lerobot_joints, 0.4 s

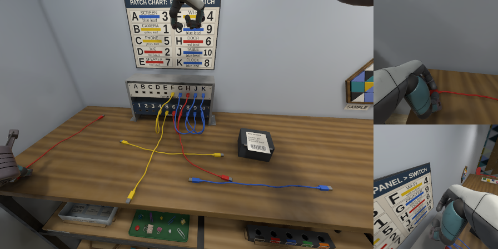R joints 159 12 -110 63 -104 94 -46, 976 -66 437, 54 9 -84, 17 -99 0, 14, tips 24 35 133, 26 82 136, 9 54 93. L joints 140 82 -122 122 -144 88 -21, 662 564 4, 55 7 -83, 15 -99 1, 1, tips 25 -42 133, 27 -71 136, 9 -56 79. Torso joints 291. Base. Head -5 34. Camera 263 -8 460, 83 -7 -56, -9 -100 0
{"right_j1.pos": 159.2, "right_j2.pos": 11.6, "right_j3.pos": -109.7, "right_j4.pos": 62.7, "right_j5.pos": -103.9, "right_j6.pos": 94.5, "right_j7.pos": -46.0, "right_grip.pos": 11, "right_thumb_x.pos": 24.0, "right_thumb_y.pos": 34.5, "right_thumb_z.pos": 133.1, "right_index_x.pos": 25.6, "right_index_y.pos": 82.5, "right_index_z.pos": 135.6, "right_middle_x.pos": 8.5, "right_middle_y.pos": 54.5, "right_middle_z.pos": 92.9, "left_j1.pos": 139.7, "left_j2.pos": 81.8, "left_j3.pos": -121.6, "left_j4.pos": 122.1, "left_j5.pos": -144.2, "left_j6.pos": 88.4, "left_j7.pos": -21.0, "left_grip.pos": 1, "left_thumb_x.pos": 24.9, "left_thumb_y.pos": -42.0, "left_thumb_z.pos": 133.0, "left_index_x.pos": 26.9, "left_index_y.pos": -71.5, "left_index_z.pos": 135.8, "left_middle_x.pos": 8.9, "left_middle_y.pos": -55.8, "left_middle_z.pos": 78.7, "t1.pos": 291.5, "forward.pos": 0.0, "left.pos": 0.0, "turn_left.pos": 0.0, "pan.pos": -4.9, "tilt.pos": 33.9}

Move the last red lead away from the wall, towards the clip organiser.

{"right_j1.pos": 159.2, "right_j2.pos": 11.6, "right_j3.pos": -109.7, "right_j4.pos": 62.7, "right_j5.pos": -103.9, "right_j6.pos": 94.5, "right_j7.pos": -46.1, "right_grip.pos": 11, "right_thumb_x.pos": 23.9, "right_thumb_y.pos": 35.1, "right_thumb_z.pos": 133.1, "right_index_x.pos": 25.2, "right_index_y.pos": 81.7, "right_index_z.pos": 135.4, "right_middle_x.pos": 8.3, "right_middle_y.pos": 54.5, "right_middle_z.pos": 93.3, "left_j1.pos": 139.5, "left_j2.pos": 81.8, "left_j3.pos": -121.6, "left_j4.pos": 122.1, "left_j5.pos": -144.3, "left_j6.pos": 88.3, "left_j7.pos": -20.8, "left_grip.pos": 4, "left_thumb_x.pos": 24.8, "left_thumb_y.pos": -39.7, "left_thumb_z.pos": 133.0, "left_index_x.pos": 26.9, "left_index_y.pos": -73.8, "left_index_z.pos": 136.0, "left_middle_x.pos": 8.9, "left_middle_y.pos": -55.8, "left_middle_z.pos": 78.6, "t1.pos": 291.4, "forward.pos": 0.0, "left.pos": 0.0, "turn_left.pos": 0.0, "pan.pos": -4.9, "tilt.pos": 33.9}
